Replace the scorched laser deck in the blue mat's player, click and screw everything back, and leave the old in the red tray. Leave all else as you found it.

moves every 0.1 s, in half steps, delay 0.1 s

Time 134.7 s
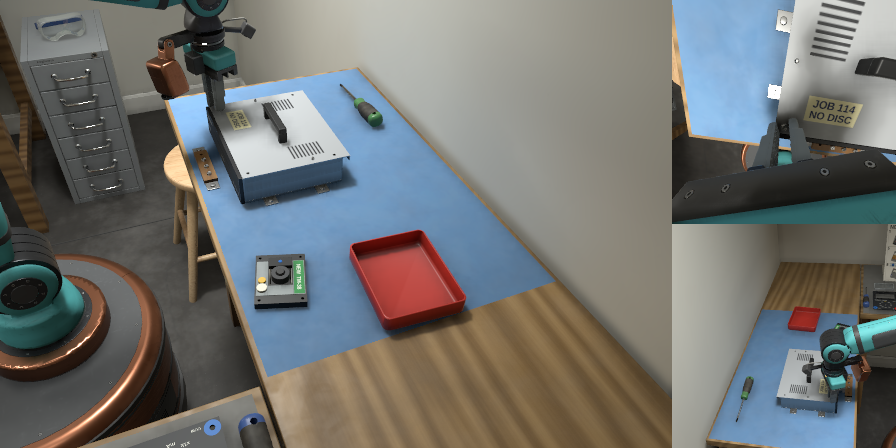C543 R439646493500600500570500429015

hold
hold
R499498498500454500485
R499498498500408500500
R499498498500370500500
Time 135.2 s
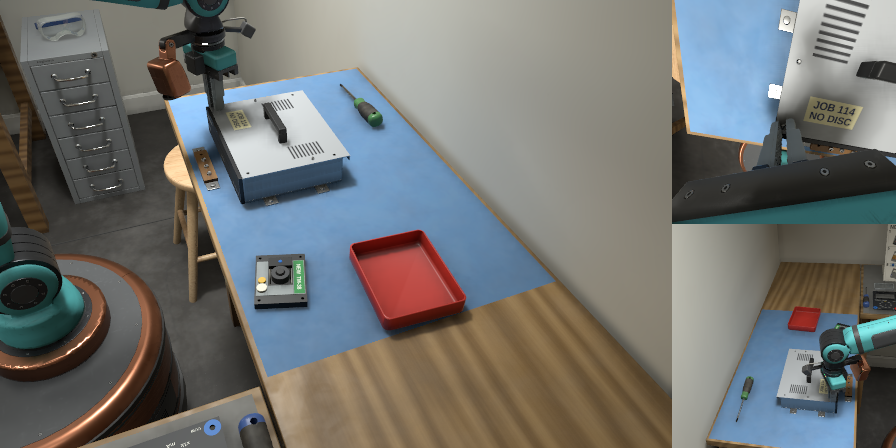C543 R439646493500600500573500432009

R499498498500360500500
R499498498500356500500
R499498498500356500500
R499498498500356500500
R499498498500358500500
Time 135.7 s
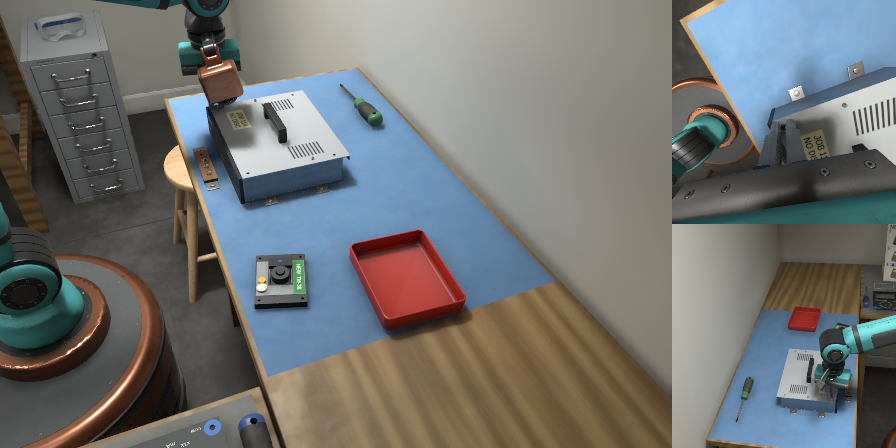C543 R439646493500600500594500534008

R499498498502358499500
R499498498502358499500
R499498498502356499500
R499498498500356500500
R499498498500358500500
